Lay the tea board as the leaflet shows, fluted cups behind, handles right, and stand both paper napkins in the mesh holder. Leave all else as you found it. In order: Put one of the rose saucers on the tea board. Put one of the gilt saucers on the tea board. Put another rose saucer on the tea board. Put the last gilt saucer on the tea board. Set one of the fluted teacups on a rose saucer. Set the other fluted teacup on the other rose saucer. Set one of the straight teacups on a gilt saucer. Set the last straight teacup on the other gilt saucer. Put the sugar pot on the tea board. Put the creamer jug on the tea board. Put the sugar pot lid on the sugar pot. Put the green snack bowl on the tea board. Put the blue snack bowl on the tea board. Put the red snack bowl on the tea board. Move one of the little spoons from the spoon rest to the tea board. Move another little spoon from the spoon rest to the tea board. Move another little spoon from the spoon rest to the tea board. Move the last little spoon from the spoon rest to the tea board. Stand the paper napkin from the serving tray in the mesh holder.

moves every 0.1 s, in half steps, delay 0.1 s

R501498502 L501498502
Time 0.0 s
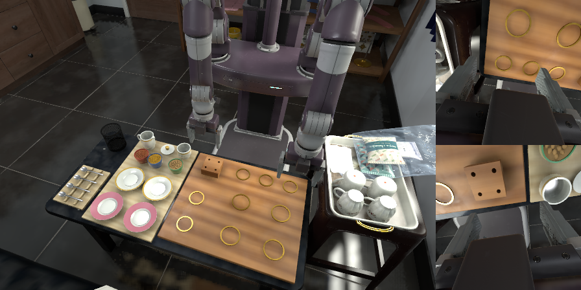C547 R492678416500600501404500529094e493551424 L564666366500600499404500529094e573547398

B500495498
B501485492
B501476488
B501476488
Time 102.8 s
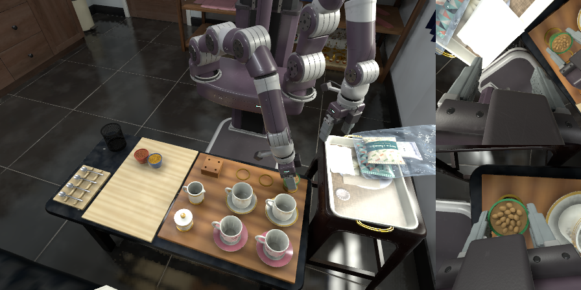C547 R571694385534594498492501400056e527586423 L600654402500600499407500463078e585541442

hold
hold
hold
R498510501
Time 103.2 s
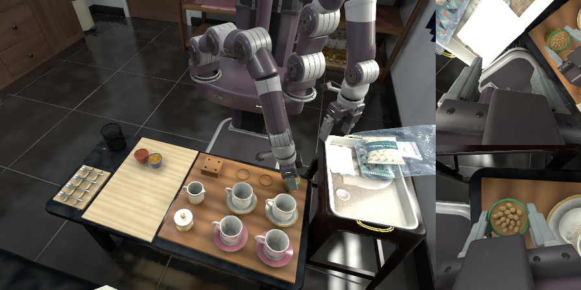C547 R572695385535594498492500400056e528586423 L600654402500600499407500463078e585541442

R498520501
R498520501
R500514500
R501508502
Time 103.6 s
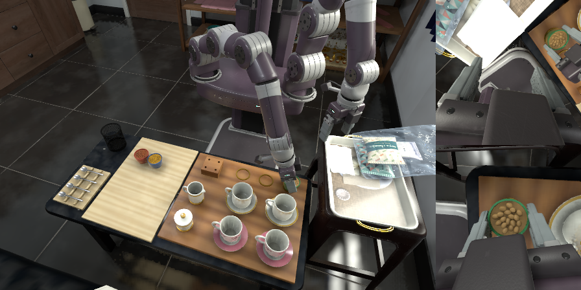C547 R572699385534594498492501400056e528589422 L600654402500600499407500463078e585541442

R499502503498500501518
R499500503
R501498502500500500500
R500498500
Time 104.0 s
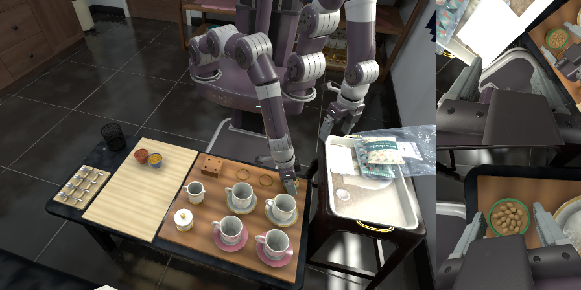C547 R572699385534594497492500400074e529590422 L600654402500600499407500463078e585541442

R498496501
R494478502
R490458502
R474446504
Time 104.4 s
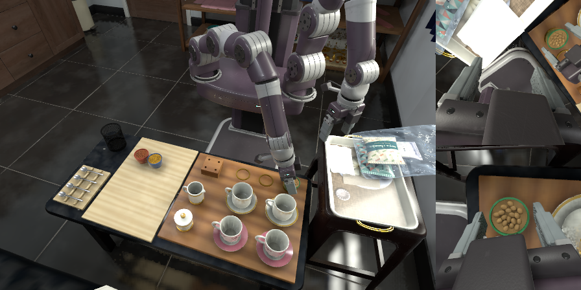C547 R571696385534594497492500400074e528589423 L600654402500600499407500463078e585541442

R454448510
R428462514500502500500
R406478519500504500500
R394490521502504499500
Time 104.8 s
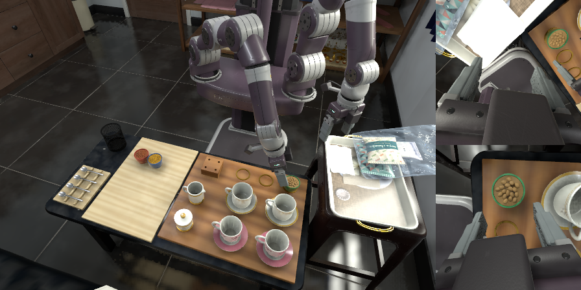C547 R560687387535594496491499400074e522578425 L600654402500600499407500463078e585541442

R392494522502506499500
R391498523500506500500
R392500522500506500500
R392500522500506500500
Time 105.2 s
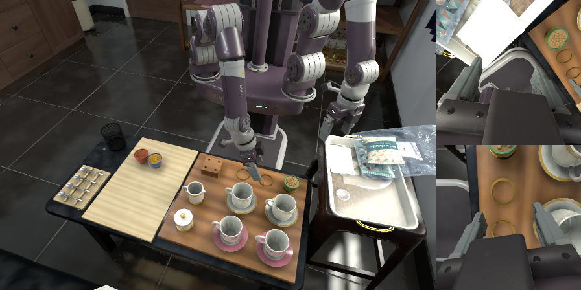C547 R537686392536593495487500401074e508572426 L600654402500600499407500463078e585541442

R392500522500506500500
R392502522500506500500
R392502522500508500500e431496515 Le500498500
R391500523500508500500
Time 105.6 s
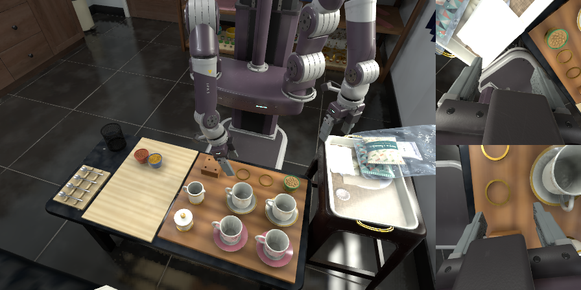C547 R515686396537593493482500402074e494569428 L600654402500600499407500463078e585541442

R392500522501508502500
R392502522501506502500
R392500522500506500500
R391500523502506499500
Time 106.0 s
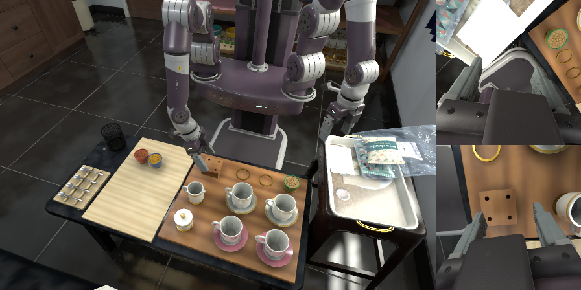C547 R493686401537592491477499403074e479568432 L600654402500600499407500463078e585541442

R391500523502508499500
R394502521
R392502522501506502500
R392506522501506502500
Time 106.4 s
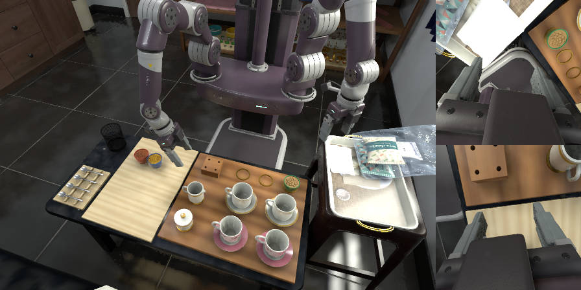C547 R470686406538592489473500404074e463569436 L600654402500600499407500463078e585541442

R397510523
R402516520500504500500
R412520518
R432518514
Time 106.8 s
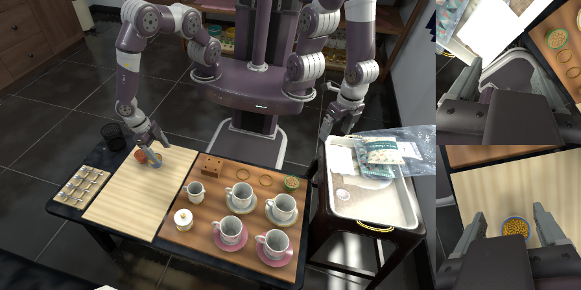C547 R447689410539591488469500405074e446575441 L600654402500600499407500463078e585541442

R454514510
R476508505
hold
hold
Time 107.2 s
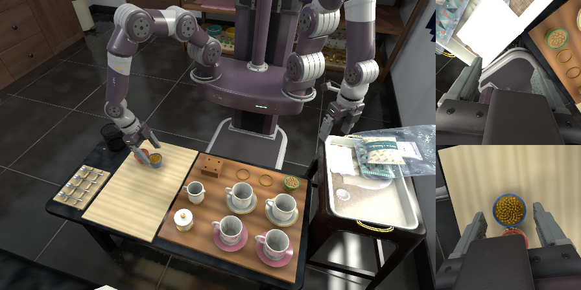C547 R441691412538592488469500405074e442577442 L600654402500600499407500463078e585541442

hold
R500512500501500502500
R502526499
R504530498501500502500
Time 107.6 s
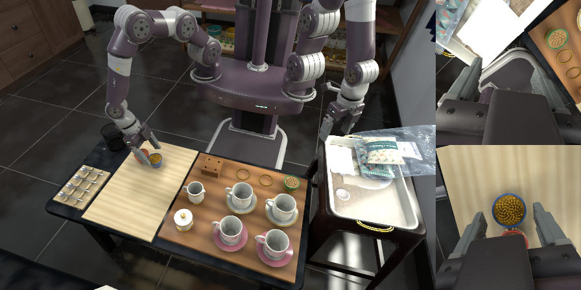C547 R441693412538592488469501405074e442578441 L600654402500600499407500463078e585541442

R506526500
R506522498
R506520500
R504510500
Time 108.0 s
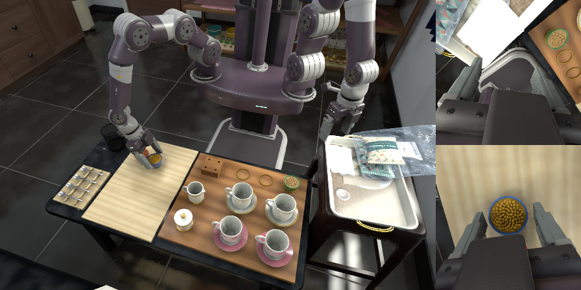C547 R442700411537592489469501405074e441583439 L600654402500600499407500463078e585541442

hold
hold
R501498502500500500471
hold
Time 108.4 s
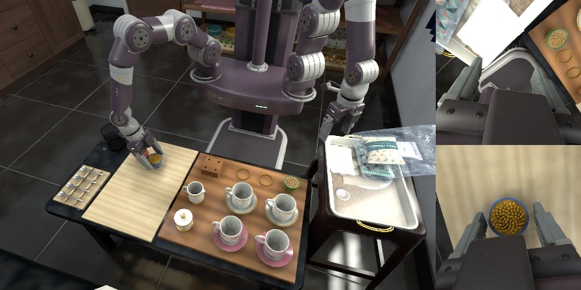C547 R442700411537592489469501405068e441584439 L600654402500600499407500463078e585541442

R500498500
hold
R502494499
R504478500
R511458500
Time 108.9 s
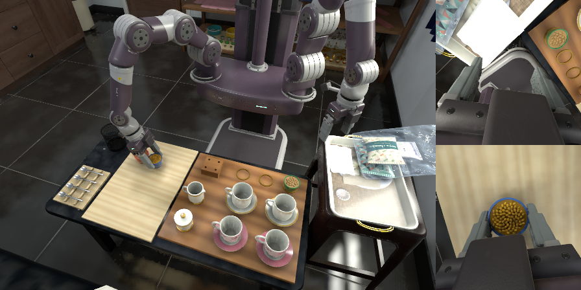C547 R443699411537592489469501405056e441583439 L600654402500600499407500463078e585541442

R535444495
R563442490
R585454487
R600472485
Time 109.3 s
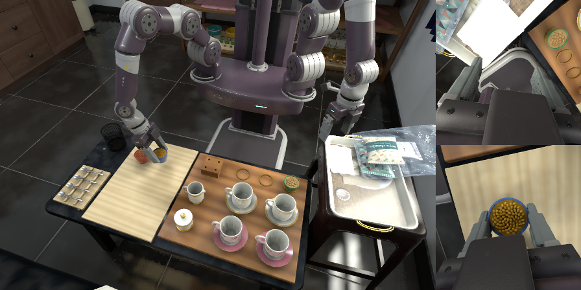C547 R452689409536593489469500405056e448574440 L600654402500600499407500463078e585541442

R606486485
R606492485
R606496485
R606498485
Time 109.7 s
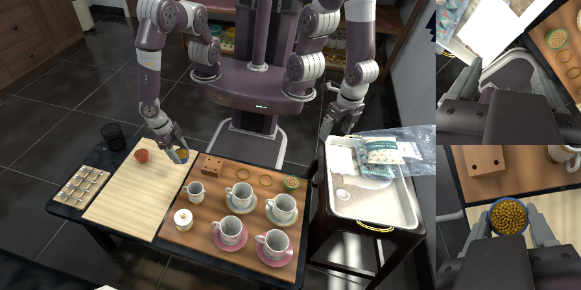C547 R476686405536593489469501405056e466568435 L600654402500600499407500463078e585541442

R605498483
R605500483
R604498484
R605498483
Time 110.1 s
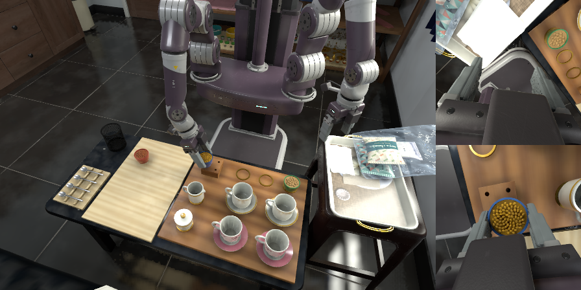C547 R498686401536593489469501405056e481568432 L600654402500600499407500463078e585541442

R606498485
R604500484
R606500485
R605502483
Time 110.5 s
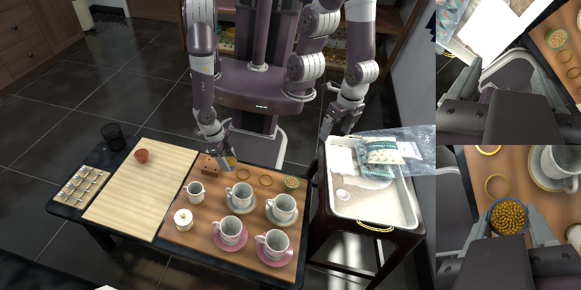C547 R518687398536593489469501405056e492568430 L600654402500600499407500463078e585541442

R605508483
R602516485
R591524485
R578530485
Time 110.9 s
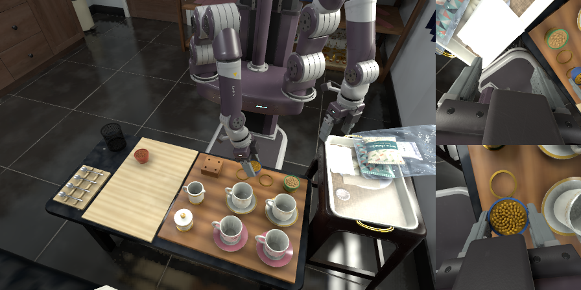C547 R539690394536593489469501405056e507572428 L600654402500600499407500463078e585541442

R556528490
R538520493
R518510497
hold
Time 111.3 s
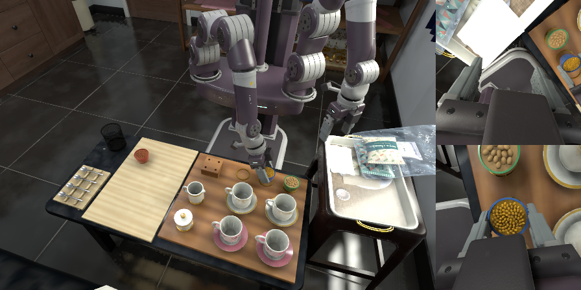C547 R550695392536592489469501405056e516579425 L600654402500600499407500463078e585541442

hold
R500498500
R500500500
R497506499
R496512500
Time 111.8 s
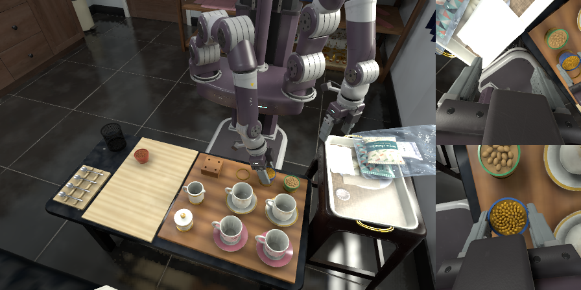C547 R550696392536592489469501405056e516580425 L600654402500600499407500463078e585541442

R496514502497500499500
R498514501
hold
R500500500500500500518
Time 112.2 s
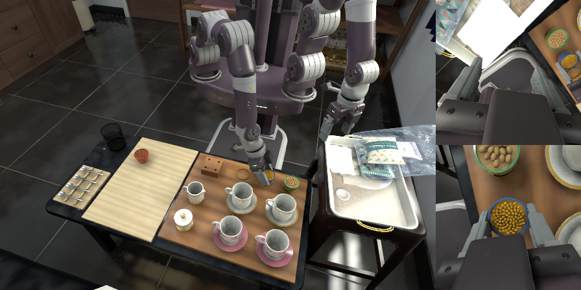C547 R550699392537592488469500405056e516582425 L600654402500600499407500463078e585541442

hold
hold
hold
R498494501
R494476502
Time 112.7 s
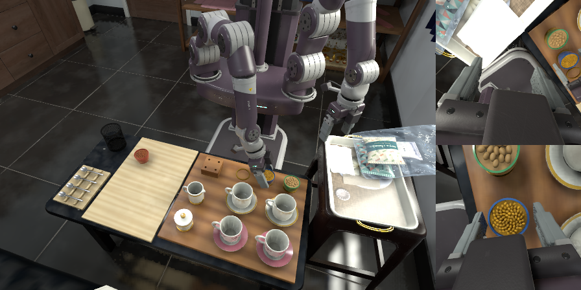C547 R550699392537592488469500405074e516582425 L600654402500600499407500463078e585541442

R489456505
R473442509500502500500
R456440514500504500500
R430450518500506500500e447454530 Le500498500
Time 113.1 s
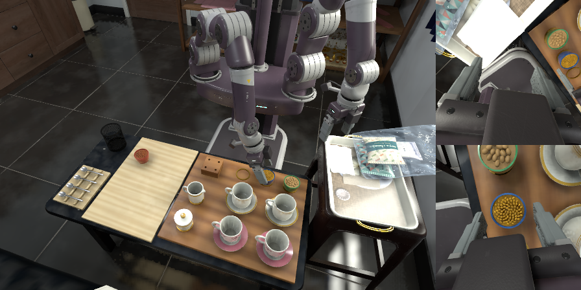C547 R546690393537592487468500405074e512572429 L600654402500600499407500463078e585541442

R405466521500508500500
R391480523500512500500
R389492524499516498500
R387498524499518498500
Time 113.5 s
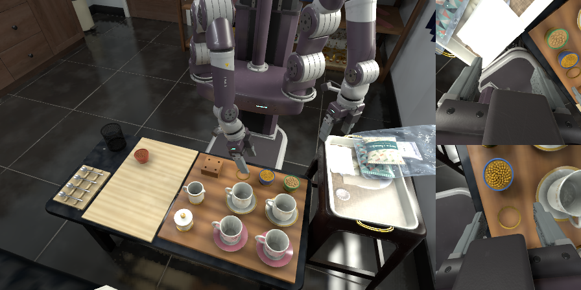C547 R529683397537592484463499407074e501567434 L600654402500600499407500463078e585541441

R389500524498518501500
R389500524498518501500
R387500524497518499500
R388502522499518498500
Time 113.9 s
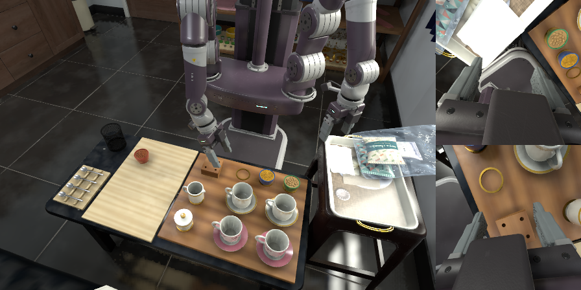C547 R503683402536591477449499414074e482565440 L600654402500600499407500463078e585541441

R388502522499520498500e431502522
R387502524499520498500e431502526
R387500524497520499500e430504524
R388500522497518499500e429504522
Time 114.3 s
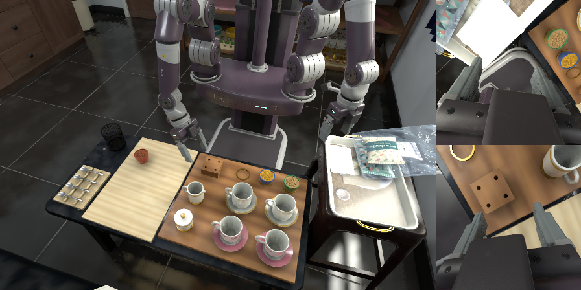C547 R479683407535589471438499422074e467566445 L600654402500600499407500463078e585541442

R388502522499518498500e430508524
R386502523498518496500e431512528
R389502524498516496500
R389508524499514498500
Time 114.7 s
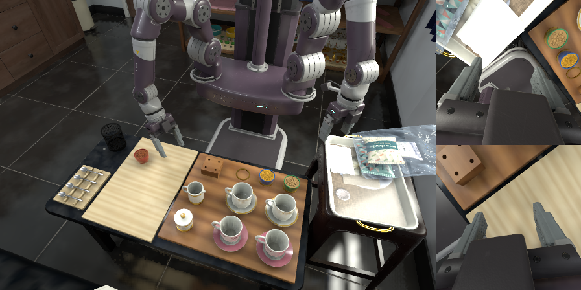C547 R456683412533587465428499430074e452568451 L600654402500600499407500463078e585541441

R391516523499514498500
R399526522499512498500
R411534519500508500500
R432532514
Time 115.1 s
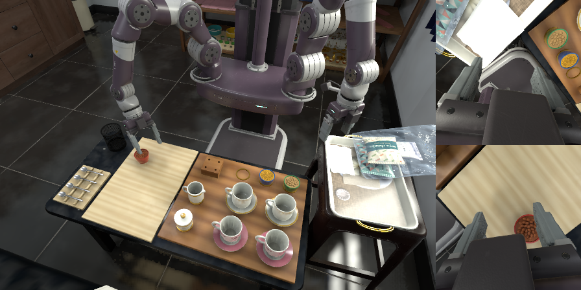C547 R437686416533586461423501436074e441573455 L600654402500600499407500463078e585541441

R459524510
R481514506
hold
hold
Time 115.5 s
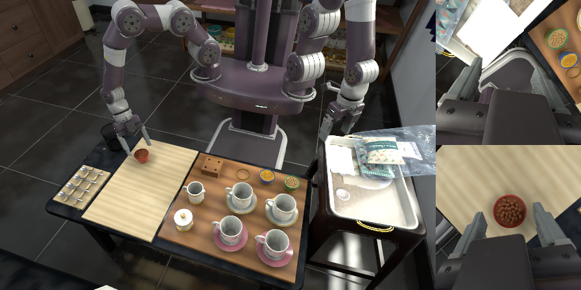C547 R427692418532586461422501437074e434579456 L600654402500600499407500463078e585541441

hold
R500512500
R501526497
R503530497
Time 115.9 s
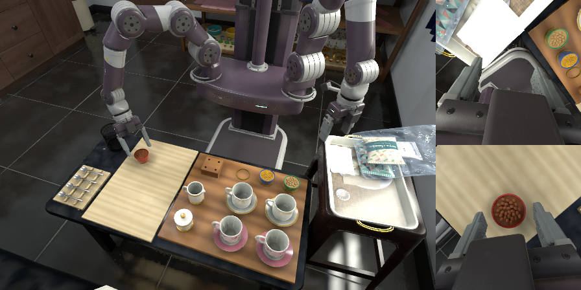C547 R426695418532587461422500437074e434582455 L600654402500600499407500463078e585541441

R506526493
R506520493
R506516493
R505508496
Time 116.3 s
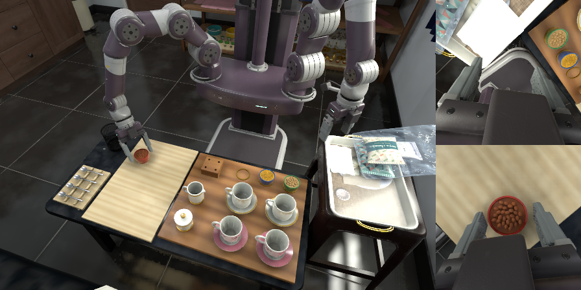C547 R427699417532587461422501437074e433585454 L600654402500600499407500463078e585541441

hold
hold
R501498502500502500471
hold
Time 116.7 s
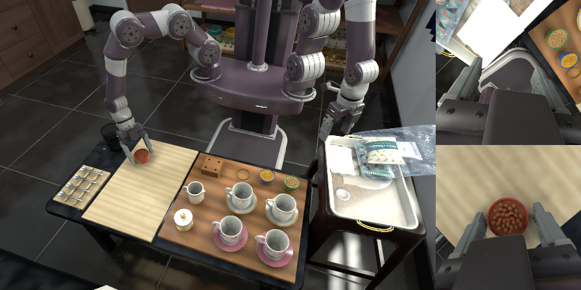C547 R428700416531587461422500438073e433586453 L600654402500600499407500463078e585541441

R500498500
hold
R500494500
R503476501
R511452500
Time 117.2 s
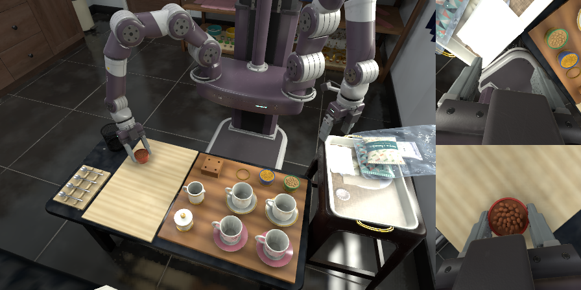C547 R428699416531587461421501438056e433584453 L600654402500600499407500463078e585541441

R535432495
R559424491500498500500
R583440486
R601460483499496498500
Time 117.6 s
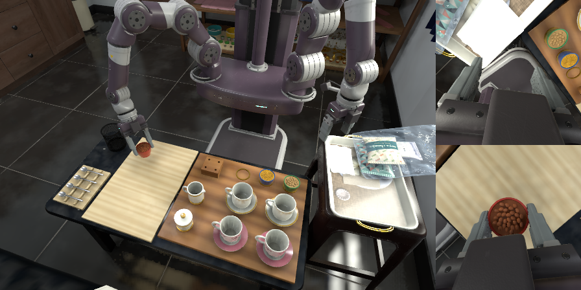C547 R434687415530587461421500438056e441574454 L600654402500600499407500463078e585541441

R612480483
R614490482
R614496482499498498500
R614498484499496498500
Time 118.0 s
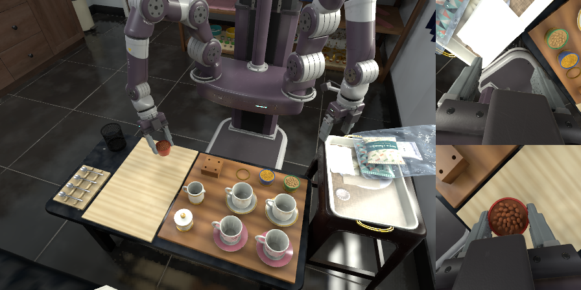C547 R456682411531587462422500437056e455567451 L600654402500600499407500463078e585541441

R614498484
R614498484499496498500e578500496 Le500500500
R614498484
R616498483
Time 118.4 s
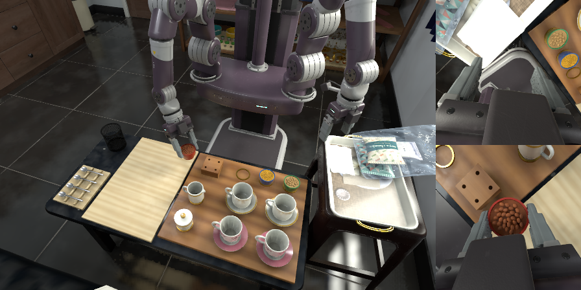C547 R483682406532587462424500436056e475566448 L600654402500600499407500463078e585541441

R615498481499496498500
R614500482
R612510483
R608522484499498498500
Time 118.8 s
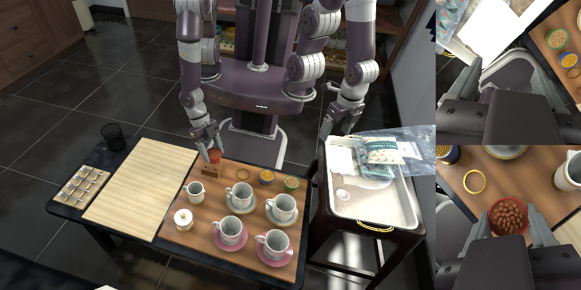C547 R507683402532587463424500435056e490568447 L600654402500600499407500463078e585541441

R598536486
R583546488499498498500
R557542492
R535534496
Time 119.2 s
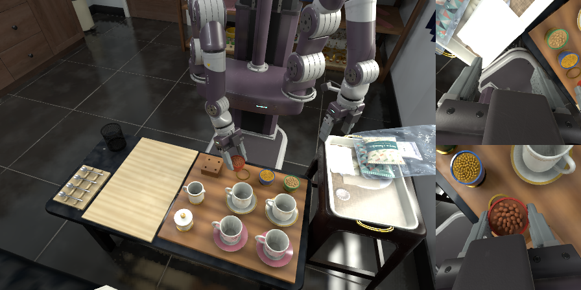C547 R526691399532587463425500434056e501577444 L600654402500600499407500463078e585541441

R514516498
R504504500
hold
hold
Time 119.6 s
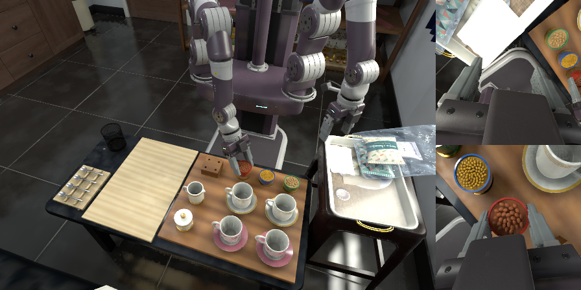C547 R529695398533587463425500434056e502579443 L600654402500600499407500463078e585541441

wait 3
R497500499
hold
R500498500
hold
hold
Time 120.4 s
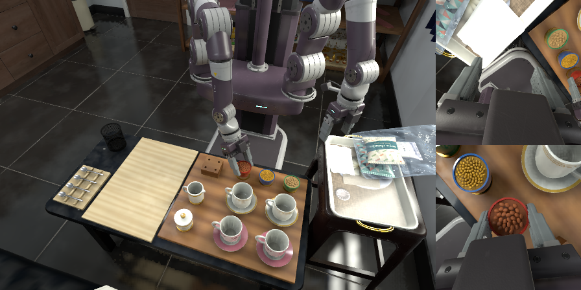C547 R529695398533587463425500434056e502580443 L600654402500600499407500463078e585541441

R500508504
R500518506499500498500
R500520504
R501514502e499518503 Le502500499
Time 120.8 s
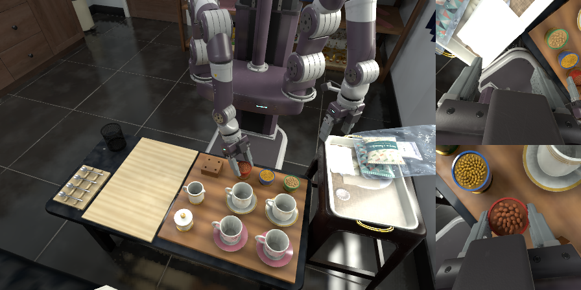C547 R529698399533587463425501434056e502582442 L600654402500600499407500463078e585541441

R500508500
R500502500500500500518
hold
hold
